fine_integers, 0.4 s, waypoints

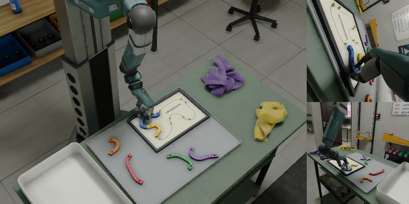R 387 -128 29, 9 -40 -91, 99 12 5, 10, tips 15 29 124, 15 65 126, 6 43 73. Camera 1116 -916 1379, -42 50 -76, 75 66 1
38748,-12782,2948,18586,20666,-3401,972,1474,2903,12430,1536,6490,12562,642,4260,7320

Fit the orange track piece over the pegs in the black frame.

38646,-14288,5307,20385,19674,-2641,1347,1572,2704,12430,1536,6685,12562,636,4378,7441
